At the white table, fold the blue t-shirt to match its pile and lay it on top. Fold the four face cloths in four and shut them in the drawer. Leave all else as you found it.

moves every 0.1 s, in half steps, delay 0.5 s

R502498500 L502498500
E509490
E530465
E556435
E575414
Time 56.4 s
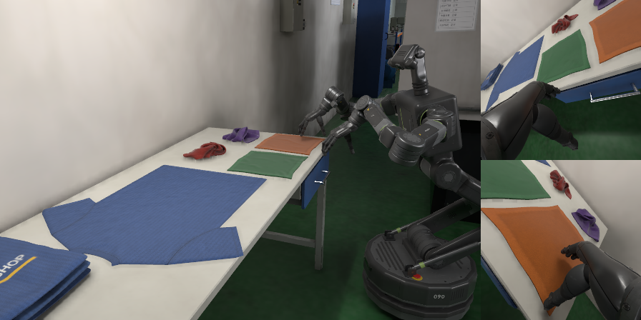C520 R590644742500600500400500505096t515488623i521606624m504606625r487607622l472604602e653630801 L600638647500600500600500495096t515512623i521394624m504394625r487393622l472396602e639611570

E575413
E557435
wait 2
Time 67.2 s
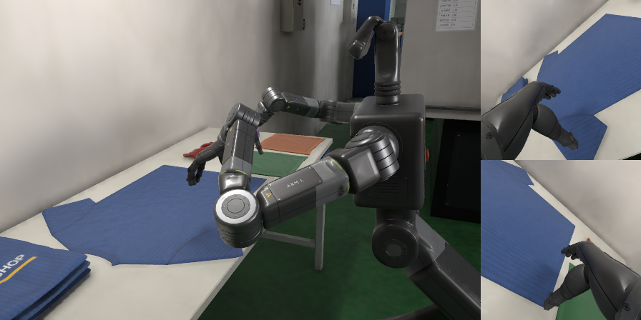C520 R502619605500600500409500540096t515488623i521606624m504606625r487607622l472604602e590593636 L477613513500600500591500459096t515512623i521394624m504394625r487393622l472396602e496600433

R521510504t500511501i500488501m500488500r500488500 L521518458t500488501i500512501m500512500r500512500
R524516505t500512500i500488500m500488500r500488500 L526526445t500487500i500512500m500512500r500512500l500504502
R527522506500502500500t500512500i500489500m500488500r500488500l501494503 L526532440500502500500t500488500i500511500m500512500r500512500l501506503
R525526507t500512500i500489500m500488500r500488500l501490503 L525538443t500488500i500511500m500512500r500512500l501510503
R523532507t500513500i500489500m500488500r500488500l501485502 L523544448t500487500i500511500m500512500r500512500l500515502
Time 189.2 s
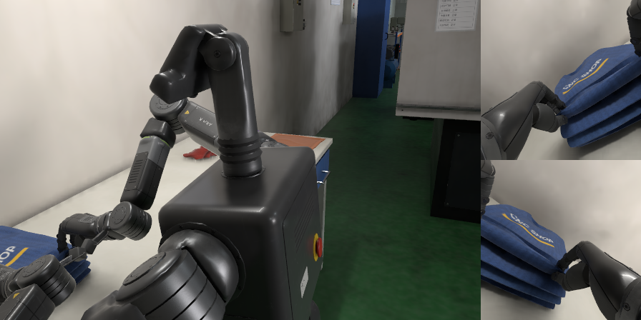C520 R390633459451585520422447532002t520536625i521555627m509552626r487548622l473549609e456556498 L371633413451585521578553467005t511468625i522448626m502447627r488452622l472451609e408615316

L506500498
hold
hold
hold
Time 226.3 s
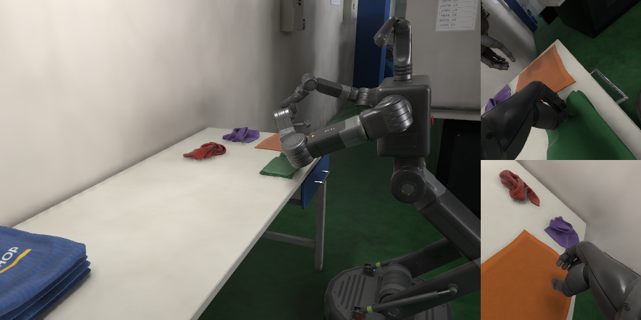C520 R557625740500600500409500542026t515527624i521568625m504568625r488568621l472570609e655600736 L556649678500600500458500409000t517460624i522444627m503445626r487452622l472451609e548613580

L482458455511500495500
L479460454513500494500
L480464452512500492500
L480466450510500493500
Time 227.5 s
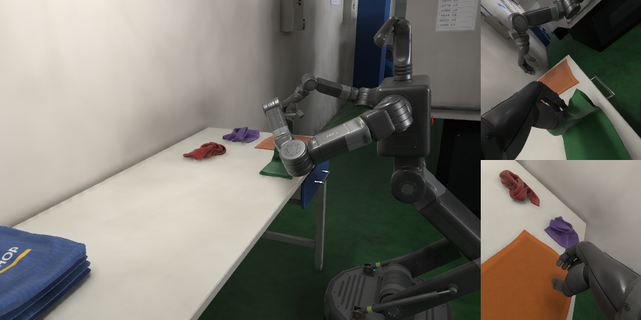C520 R557625739500600500409500542026t515527624i521568625m504568625r488568621l472570609e655599736 L547628655508598517459519411000t517459624i522444627m503445626r487452622l472451609e543612556

hold
hold
hold
hold
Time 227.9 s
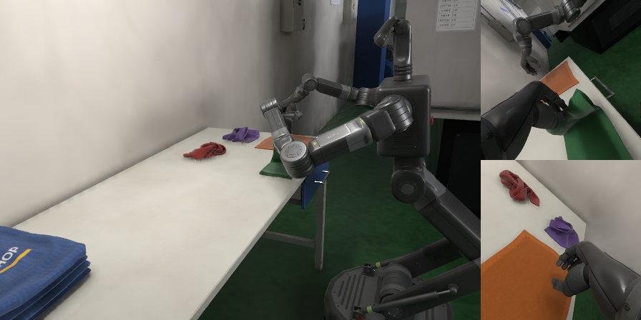C520 R557625740500600500409500542026t515527624i521568625m504568625r488568621l472570609e655600736 L546627653509598519459521411000t517459624i522444627m503445626r487452622l472451609e543612553

L497502488504500498500
L492506477509498496500
L485514463515498493500
L482518455518500492500
L479524453520500491500e525530443
L479526454520500491500e526528446
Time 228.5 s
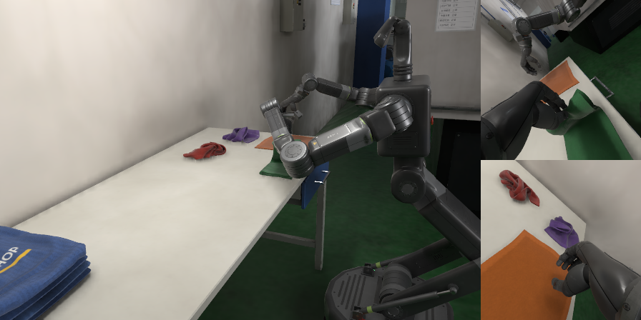C520 R558625740500600500409500542026t515527624i521568625m504568625r488568621l472570609e655599736 L545627653509598519459521411000t517459624i522444627m503445626r487452622l472451609e544612553

L482530455520500491500
L483532457520500491500
L485536461518500492500
L484538464516500493500
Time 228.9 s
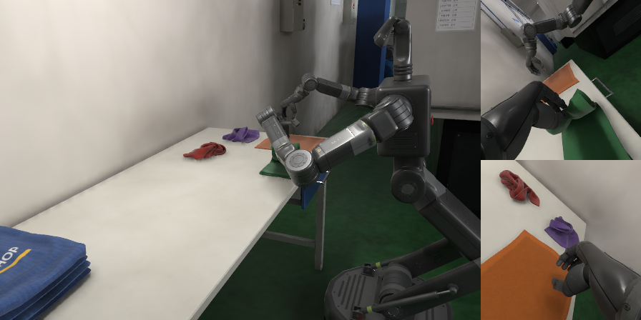C520 R557625739500600500409500542026t515527624i521568625m504568625r488568621l472570609e655600736 L543630646513595529461532414000t517459624i522443627m503445626r487452622l472451609e546617545

L486538465511500495500t504463478
L487538466505500496500
L490530474
L494522483
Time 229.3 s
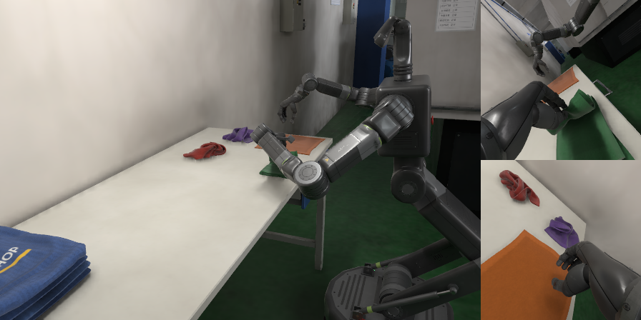C520 R557625739500600500409500542026t515527624i521568625m504568625r488568621l472570609e655599736 L538637637519588544464548420000t517458623i522443627m503445626r487452622l472451609e554625533

L498510490
L500504496
hold
hold
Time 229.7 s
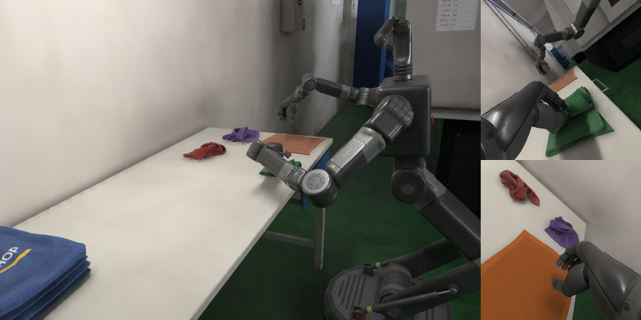C520 R557625739500600500409500542026t515527624i521568625m504568625r488568621l472570609e655599736 L536644632522585548465553422000t517458623i522443627m503445626r487452622l472451609e558628530

L501498497497500503500t503467481i497525488m501510494r500499500l500498500
L500496496494500505500t500484492i498511495m501502497r500492501l499493501
L498496495491500504500t498506500i499497498m501492500r500488500l499483501
L498496495491500504500t498515501i499491499m501489500r500485500l500483500
L498496495491500504500t498516501i500491498m501490500r501490499l501489499
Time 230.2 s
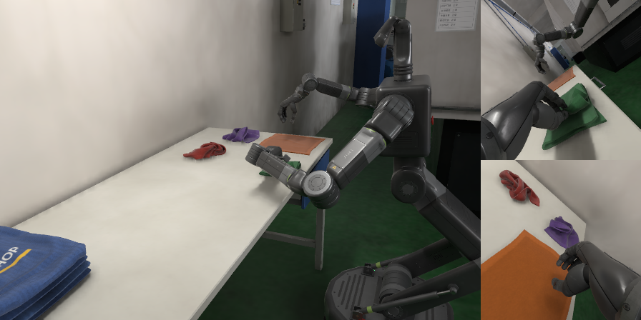C520 R557625740500600500409500542026t515527624i521568625m504568625r488568621l472570609e655599736 L535646630522585548465553422000t517458623i522443627m503445626r487452622l472451609e559629529

L500494496493500503500t499513501i500492499r501492500l501494499
L500494496494500505500t500504500i500498499m500498500
L500494496492500506500i500501500m500501500
L500494496491500504500t500498500
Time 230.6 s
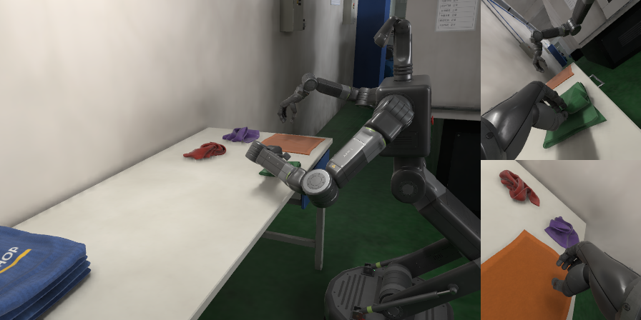C520 R557625739500600500409500542026t515527624i521568625m504568625r488568621l472570609e655599736 L535646630520588544464548420006t516461623i521440626m504440625r487443622l471440610e558627529

L499496494491500504500m500501500
L499496492489500505500
L498496490485500507500
L497496484478500510500
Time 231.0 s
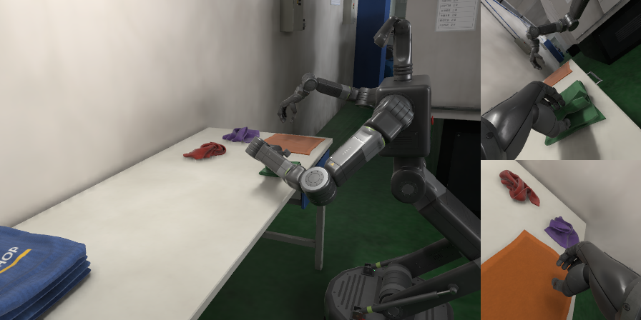C520 R557625739500600500409500542026t515527624i521568625m504568625r488568621l472570609e655599736 L534646629517591539463542418027t515475624i521432625m504433625r488433622l472431609e556625529

L495498478473500512500
L492498473473500512500e479464496
L491498469474500511500
L488494468479500512500
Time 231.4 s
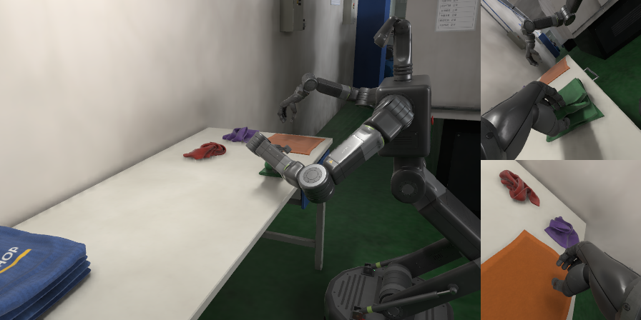C520 R557625739500600500409500542026t515527624i521568625m504568625r488568621l472570609e655599736 L534645627514594532461535415024t515473624i521434625m504434625r488433622l472431609e555623528

L488492468484500507500
L490484474491502504500
L492476477495500502500
L494468483498500501500
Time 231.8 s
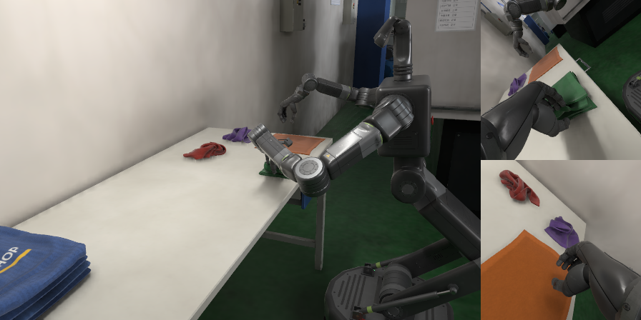C520 R557625740500600500409500542026t515527624i521568625m504568625r488568621l472570609e655600736 L532646622506599514459515410024t515473624i521434625m504434625r488433622l472431609e551618528

L497464488502500499500
L499462494505500498500
L500462496505500498500
L501470497505500498500
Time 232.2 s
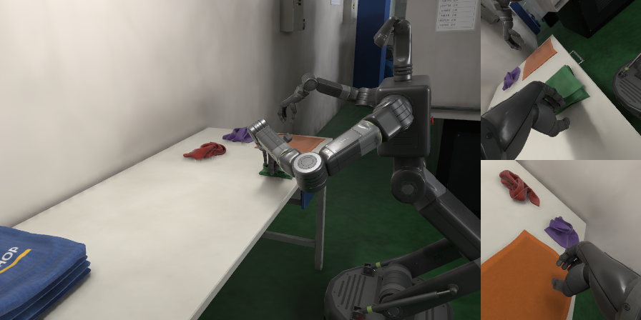C520 R557625739500600500409500542026t515527624i521568625m504568625r488568621l472570609e655600736 L529644616501600504458504409024t515473624i521434625m504434625r488433622l472431609e549613527

L501478497
L501488497504500498500
L501494497
hold
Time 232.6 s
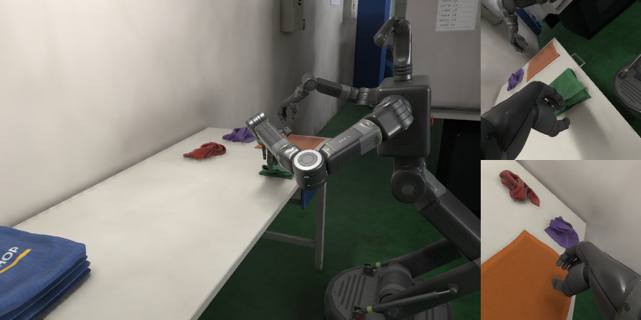C520 R557625739500600500409500542026t515527624i521568625m504568625r488568621l472570609e655600736 L528637614502600506459506409024t515473624i521434625m504434625r488433622l472431609e549610525

hold
hold
hold
L502500499
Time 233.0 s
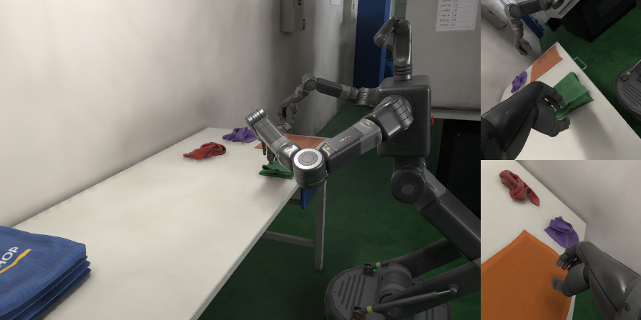C520 R557625739500600500409500542026t515527624i521568625m504568625r488568621l472570609e655600736 L529633614503600508459509409024t515473624i521434625m504434625r488433622l472431609e548609525

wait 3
R497498493 L496496502498494501500t500501500i500499500m500499500r500499500l500499500
R491498489 L490492507496484502500
R483500481 L481488511496474502500
R477502478 L475486513495468502500
R473504470 L473486514495466502500
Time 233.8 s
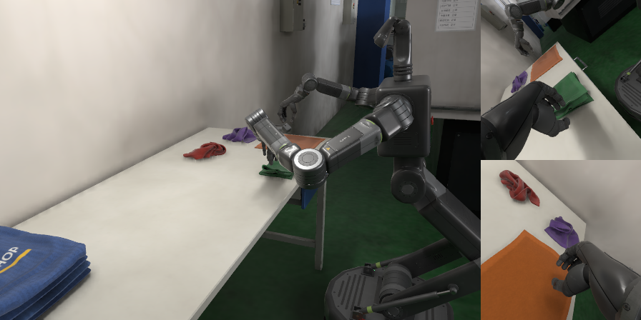C520 R557625739500600500409500542026t515527624i521568625m504568625r488568621l472570609e655600736 L528633614503600508459509409024t515473624i521434625m504434625r488433622l472431609e548609525

R472502471 L472488517495464502500
R472502471 L473490519496464500500
R471502469 L471490519496464500500
R471502469 L471492519496462502500
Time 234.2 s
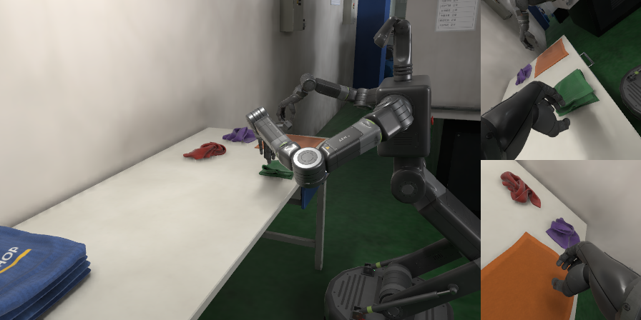C520 R555625737500600500409500542026t515527624i521568625m504568625r488568621l472570609e653600735 L525632616502600506471506405026t515474624i521433625m504433625r488432622l472430609e548609525

R468502468 L470492520496462502500
R468504468 L472494521498464501500
R467504466 L470496520500464500500
R467504466 L468496521500464500500
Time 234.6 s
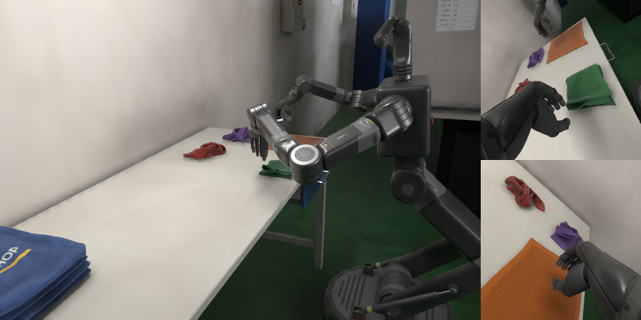C520 R549627731500600500409500542026t515527624i521568625m504568625r488568621l472570609e646602733 L520630620500600502495502400026t515474624i521433625m504433625r488432622l472430609e546607528

R465502465 L469498523500464500500
R465504465 L469500525501464502500
R464504464 L470500527501464502500e492494530
R463504462 L468498527501462502500
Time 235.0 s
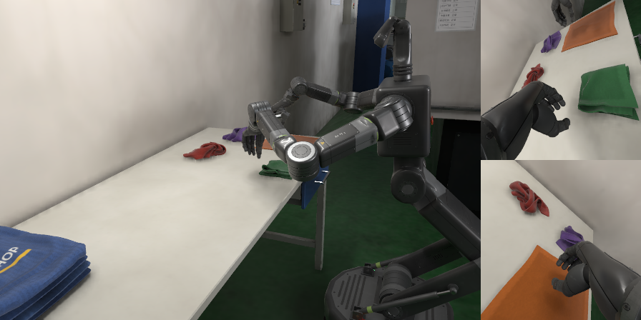C520 R542628725500600500409500542026t515527624i521568625m504568625r488568621l472570609e639604731 L513629624500600500522500402026t515474624i521433625m504433625r488432622l472430609e544606532

R463504462 L468500527500462500500
R460506461 L469504529500464500500
R460506461 L467502530500464500500
R460504459 L468504532501464502500
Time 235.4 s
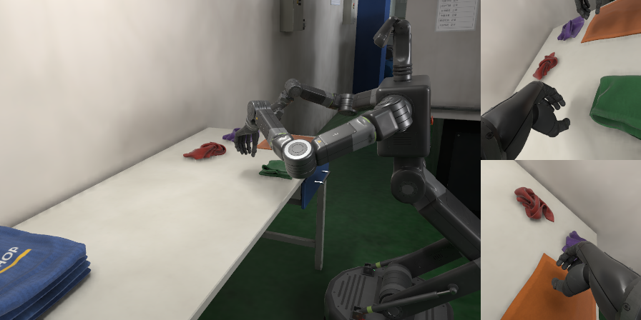C520 R534629718500600500409500542026t515527624i521568625m504568625r488568621l472570609e631605727 L506629629500600500546500411026t515474624i521433625m504433625r488432622l472430609e543606537

R460504459e456492471 L468506532499464503500
R457504458 L467506534499462503500
R458506460 L467506534500464500500
R465504465 L475506527500472500500
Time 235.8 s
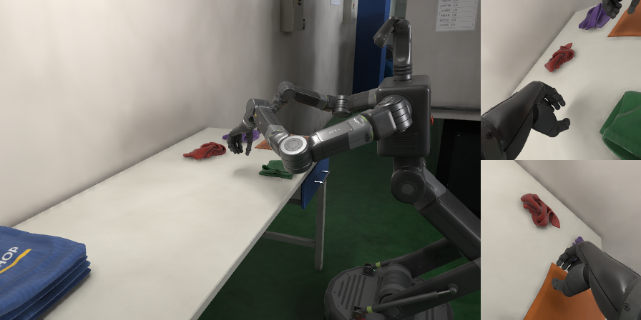C520 R526631711500600500409500542026t515527624i521568625m504568625r488568621l472570609e622606722 L499630635500600500568500427026t515474624i521433625m504433625r488432622l472430609e541605545

R474504472 L482504519501478502500
R487500486 L492500510501488502500
hold
hold
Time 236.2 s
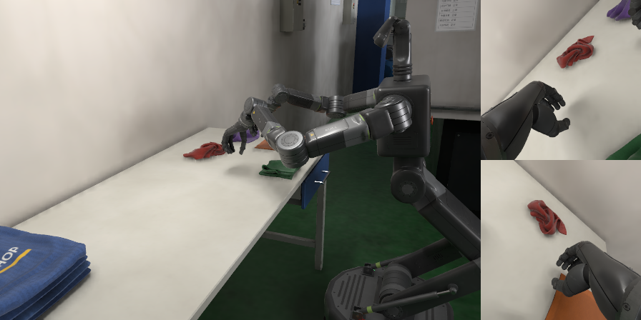C520 R517632702500600500409500542026t515527624i521568625m504568625r488568621l472570609e614605716 L492632642500600500585500447026t515474624i521433625m504433625r488432622l472430609e540604556

hold
hold
hold
hold
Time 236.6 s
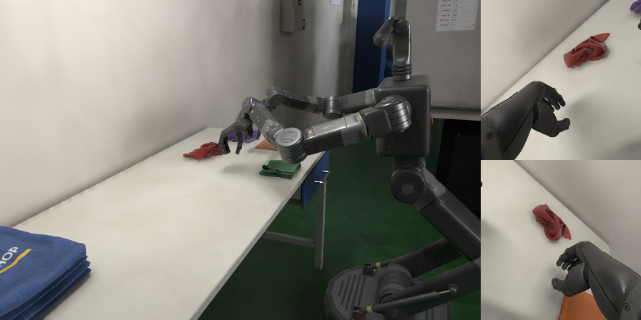C520 R512633698500600500409500542026t515527624i521568625m504568625r488568621l472570609e608604711 L488633646500600500591500458026t515474624i521433625m504433625r488432622l472430609e541603564

R503498501
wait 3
B500498500
B500490500
B500479500
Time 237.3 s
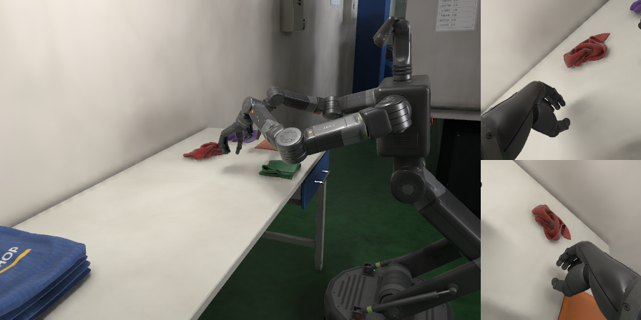C520 R512633698500600500409500542026t515527624i521568625m504568625r488568621l472570609e608604711 L489633646500600500591500458026t515474624i521433625m504433625r488432622l472430609e541603564

R504500505500500500500 B500467500
B500457499
B500448499
B500442499
B500437500
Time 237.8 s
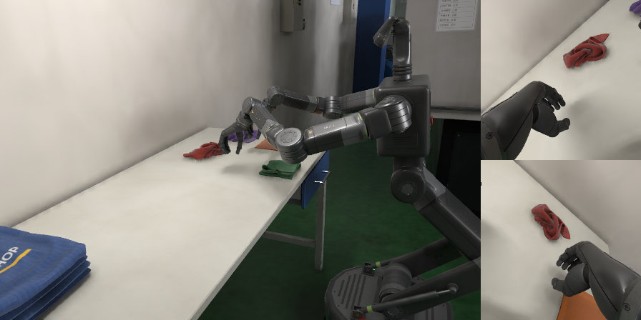C520 R513633701500600500409500542026t515527624i521568625m504568625r488568621l472570609e610604715 L490633648500600500591500458026t515474624i521433625m504433625r488432622l472430609e542603567

B500433500
B500432500
B500434499
B500437499
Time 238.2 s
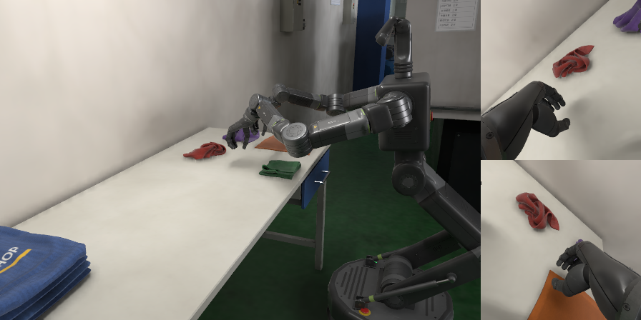C520 R521633718500600500409500542026t515527624i521568625m504568625r488568621l472570609e616605728 L497633665500600500591500458026t515474624i521433625m504433625r488432622l472430609e548603581

B500442499
B500448499
B500457499
B500467500
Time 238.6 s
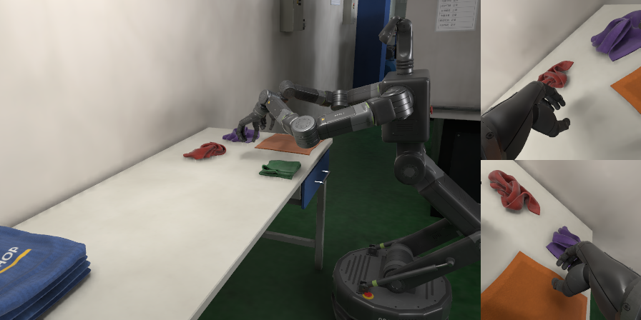C520 R534633746500600500409500542026t515527624i521568625m504568625r488568621l472570609e630604758 L510633694500600500591500458026t515474624i521433625m504433625r488432622l472430609e562603612

B499477500
B499489500
R502496495
hold
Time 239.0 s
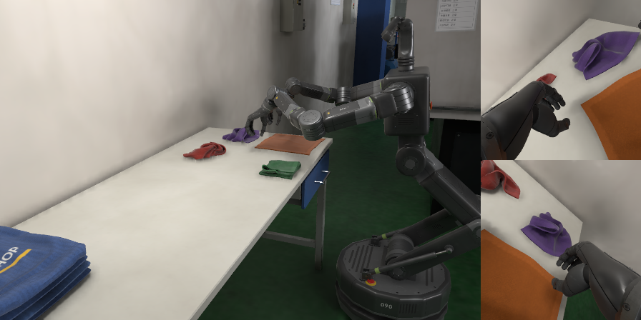C520 R543633765500600500409500542026t515527624i521568625m504568625r488568621l472570609e637604775 L519633713500600500591500458026t515474624i521433625m504433625r488432622l472430609e569603628

hold
hold
hold
hold
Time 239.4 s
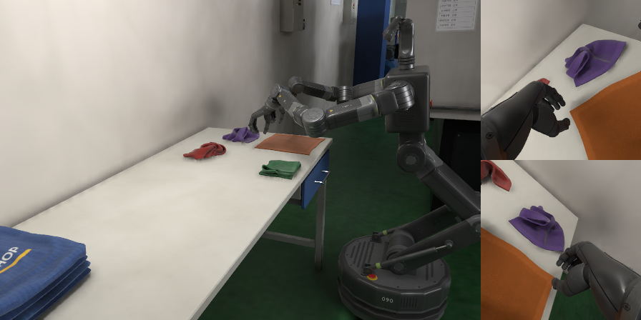C520 R546633772500600500409500542026t515527624i521568625m504568625r488568621l472570609e642604784 L522633720500600500591500457026t515474624i521433625m504433625r488432622l472430609e574603637

hold
hold
R503506501500502500500 L497508503500502500500
R503518503500504500500 L495520509500504500500
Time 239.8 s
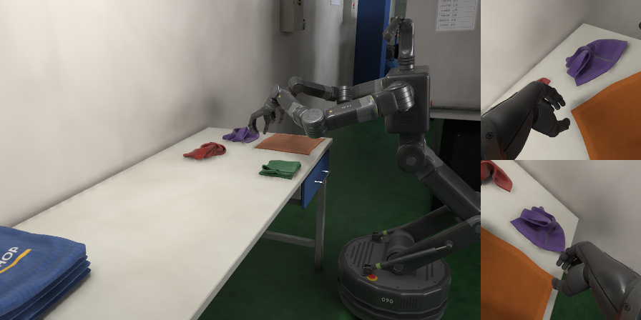C520 R546633772500600500409500542026t515527624i521568625m504568625r488568621l472570609e642605784 L522633719500600500591500458026t515474624i521433625m504433625r488432622l472430609e573603637

R502534505500506500500 L492534512500506500500
R502542505500508500500 L492544510500506500500
R503548503 L494552507
R503550501 L500552504
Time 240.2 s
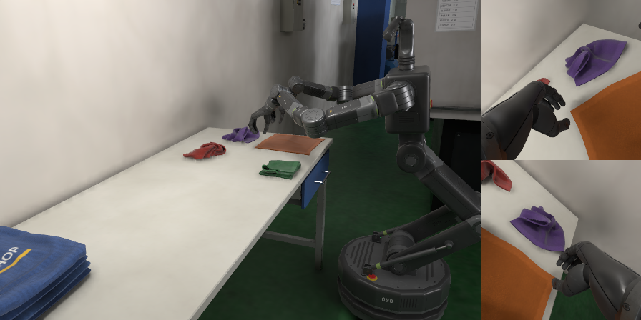C520 R546633772500600500409500542026t515527624i521568625m504568625r488568621l472570609e642605784 L522633719500600500590500457026t515474624i521433625m504433625r488432622l472430609e573603637

R502544499 L502544499
R501532497 L502530499
R501514497 L501514497
hold
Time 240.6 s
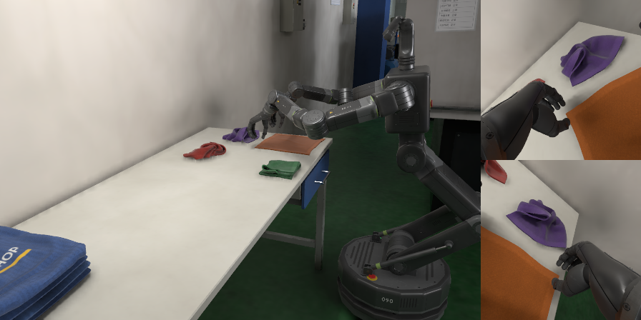C520 R547642773500600500412501547026t515527624i521568625m504568625r488568621l472570609e643609783 L520642722500600500589500454026t515474624i521433625m504433625r488432622l472430609e575607640

hold
hold
L502498499
hold
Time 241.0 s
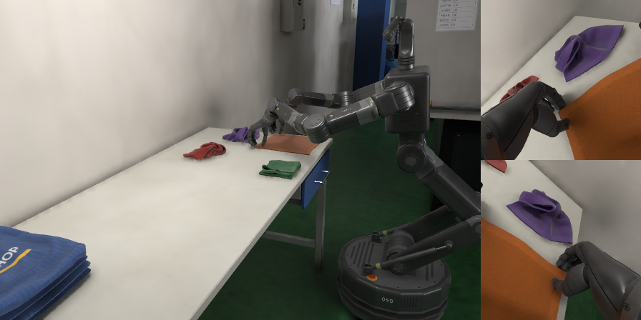C520 R546649773500600500411500547026t515527624i521568625m504568625r488568621l472570609e644612782 L520649722500600500589500454026t515474624i521433625m504433625r488432622l472430609e576610640

R502502499 L502502499
R502506499 L502506499
R502508499 L502506499
R502504499 L502504499
R502506499 L502504499
L502504499
Rm500500501
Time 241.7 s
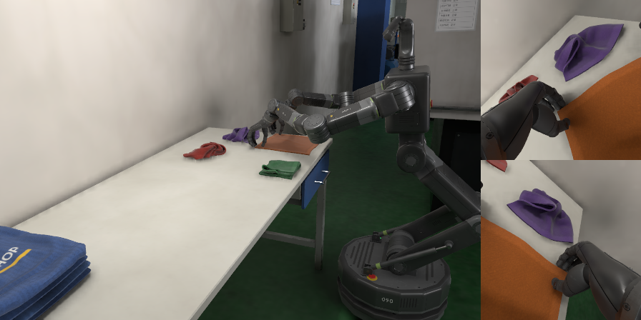C520 R547650773500600500411500547026t515527624i521568625m504568625r488568621l472570609e644612782 L520650722500600500589500454026t515474624i521433625m504433625r488432622l472430609e576610640

L502506499
hold
Lt501500501i500500501
Rt500499501 L501504497
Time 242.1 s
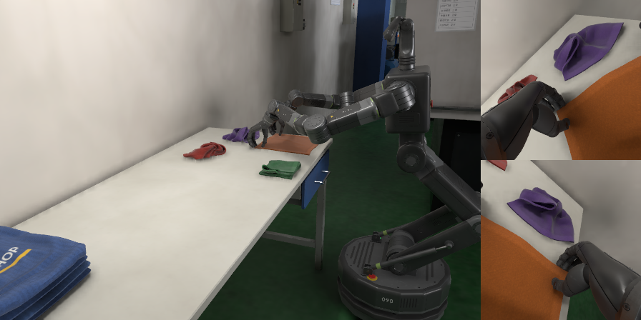C520 R547651773500600500411500547026t515527624i521568625m504567625r488568621l472570609e645613782 L520651722500600500589500454026t515474624i521433625m504433625r488432622l472430609e577611640

hold
Rm501500500
Li500499500
Rt500503500i500498500m500496500r500498500l500497500 Lt501496500i500504500m500502500r500503500l500503500
R505504498t500506500i500495500m500494500r500496500l500495500 L504504498t501494500i500506500m500505500r500505500l500505500
R509504496r500496500 L506504495r500505500l500505500
R510504498t501506499i500495500m500494499r500496500l500495500 L508504494t500493499i500507499m500505500r500505500l500505500
R510506498t501506499i500495500m500494499r500496500l500495500 L508504494t500493499i500507499m500505500r500505500l500505500
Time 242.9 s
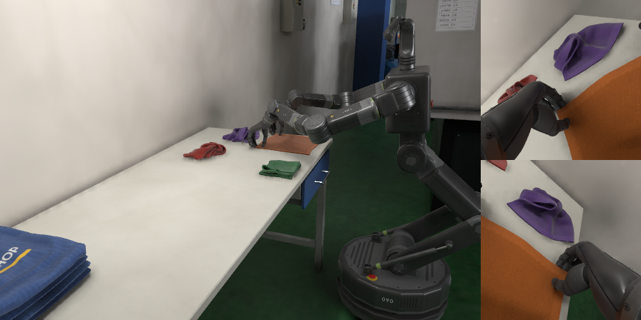C520 R546651773500600500411500547026t515527625i521568625m504567626r488568621l472570609e644613782 L520651722500600500589500454025t515474625i521433626m504433625r488432622l472430609e577610640

R509504496t500505500i500495500r500496500l500495500 L508504494i500506500m500505500r500505500l500505500
R509504496i500495500m500496500r500496500l500495500 L508504494t500496500i500504500m500505500r500505500l500505500
R509504496t500504500i500495500m500496500r500495500l501495500 L508504494t500496500i500505500m500505500r500505500l500505500
R510504498t500505500i500495500m500496500l501495500 L508504494t500497500i500505500m500505500r500505500l501505500
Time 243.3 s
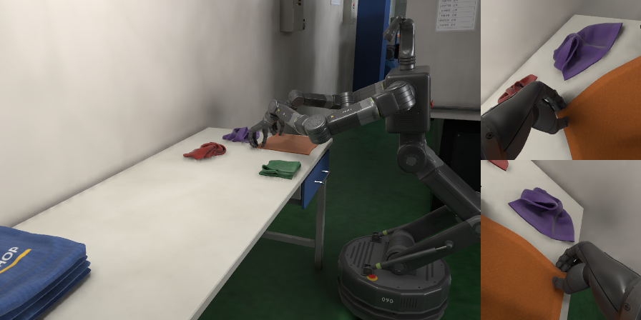C520 R547651772500600500411500546017t515531625i521563625m504562626r488564621l472565609e645613782 L521651722500600500589500454016t515469625i521439626m504437625r488437622l472435609e577611640

R508506498i500494500m500496500r500495500l500495500 Lt500496500i500506499m500505500r500506500l501505500
Rt501504500i500494499m500495500r500495500l500496500 Lt500495500i500502499m500506500r500506500l500505500
R506506499500500500500t500506500i500492499m500494500r500495500l500496500 Lt500498499m500506499r500506500l500505500
Rt500503499i500497499m500494499r500495500l500495500 Lt500499499m500507499l500505500
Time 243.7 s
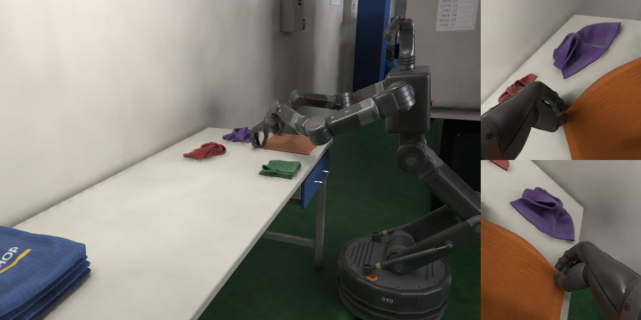C520 R549651772500600500411500547004t514537624i521557626m504555625r488558621l472558609e646614783 L522651721500600500589500454003t515463624i521445626m504444625r488444622l472442609e577612638

Rt501511497i499492498m500496498r500495500 Lt502481493i499512496m500506496
R504508498t503527488i498483493m500491495 Lt504466485i498519492m501509494
Rt505541479i497476489m501488493 Lt506456476i497525488m501512492
Rt506544474i496474487m501487492
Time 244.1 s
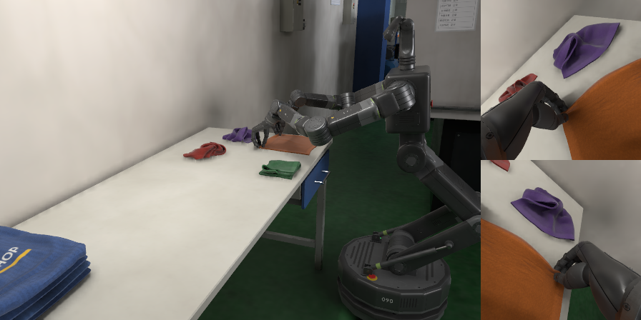C520 R549650771500600500411500546001t515538625i522555626m504553626r488553622l472553609e646614783 L523650721500600500589500454002t515463625i522446626m504447627r488450622l472447609e577612637

hold
hold
Rt505542475 Lt506459476i497527487
R503504501 L502502499
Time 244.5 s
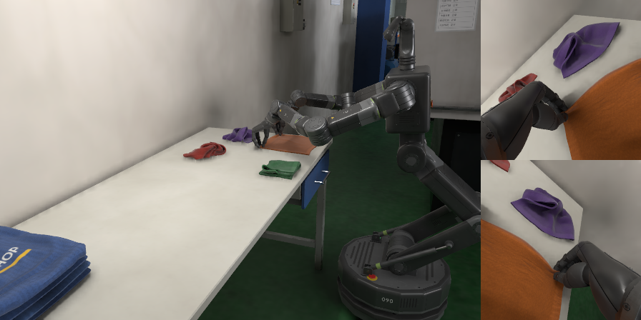C520 R549650771499600500411500547000t516539625i523553626m503551626r488548622l472549609e647614783 L523651721500600500589500454000t515461624i520447626m504447626r488453622l472451609e577612637

R504494498 L503492497
R507480497 L506480495m504512494
R515462493 L514460492t506459476
R524448489503500501500 L523444487501500502500
R532444483504500505500 L534442482502500505500i497528486
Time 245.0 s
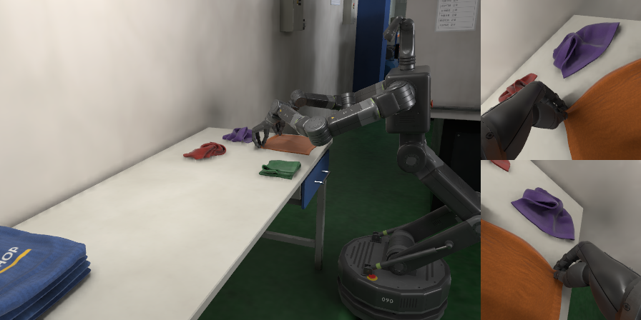C520 R550650771499600500411500546000t516541625i523553626m507552626r488547622l472549609e647614783 L523651721500600500589500454000t515459624i522446626m502450625r488453622l472452609e577612637

R537448479503500507500 L538450478505500506500t506459476
R540454477504500509500 L540456477506500508500
R544460476507498510500 L542460476505500511500
R546462477507498510500 L546462475505500511500
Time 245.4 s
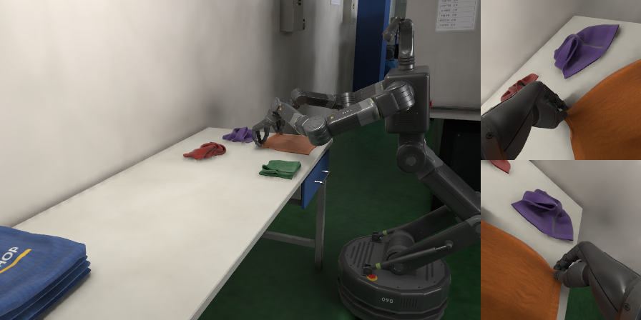C520 R551647771500600500411500547000t516541625i523553627m507552626r488547622l472549609e647613784 L524647720500600500589500454000t515459624i522446627m502451625r488453622l472452609e576611636

R548464476505500511500 L549462473505500511500
R547464474505500511500e521496517 L549464473505500511500i497529486e501496464
R547468474505500511500 L549468473505500511500
R549474473504500509500 L551476472504500509500
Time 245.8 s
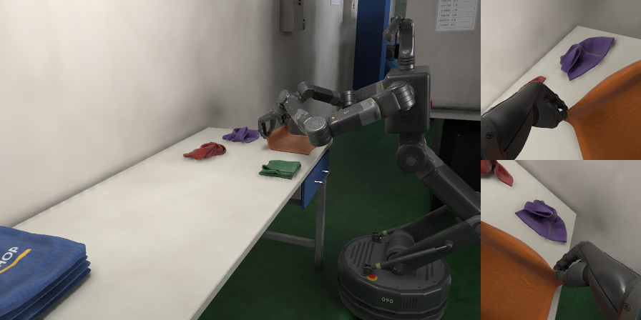C520 R558636767494600503412493546000t516541625i523553627m507552626r488547622l472549609e652612789 L532636716494600503588507454000t515458624i521446627m502450625r488453622l472452609e576610628

R553486471505500506500 L553486471504500509500t506459476
R553502471505500506500 L552504470503500507500
R551520472503498507500 L553518471503500507500m503512494
R547530474502498505500 L549530473
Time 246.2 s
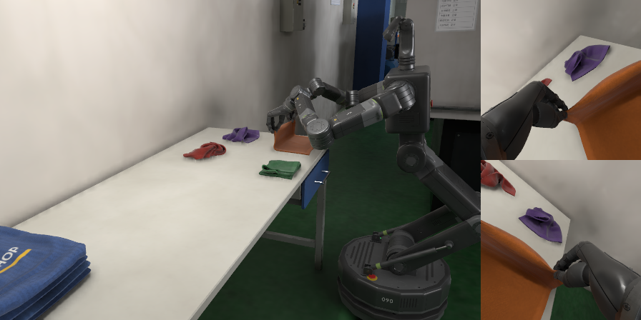C520 R568629762486599508412484545000t516541625i523553627m507552626r488547622l472549609e656612792 L541628711486599507588516455000t515458624i522446627m502450625r488453622l472452609e576610620

R546534477502500504500 L546534477502500504500m502513493
R545538477e528520503 L544538476e517520470
R543540478501500502500e525518502 L542540476e516518473
R540542477 L540542477e517518475
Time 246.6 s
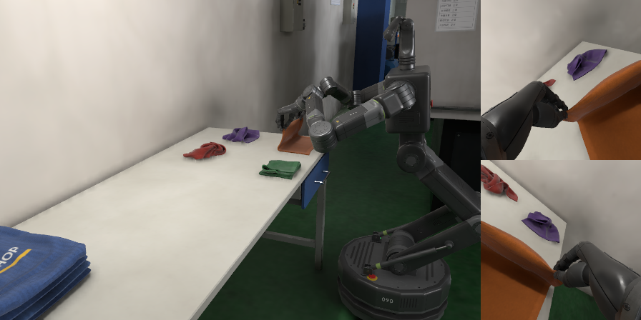C520 R576626757481598511413478545000t516541625i523553627m507552626r488547622l472549609e659614793 L550626706480597510586522455000t515458624i522446627m502451625r488453622l472452609e578612615

R538542478 L541542479
R539542480498500496500 L539542480499498498500
R537540481498500495500 L537540481498498496500
R530534484497500493500 L530534484497500493500
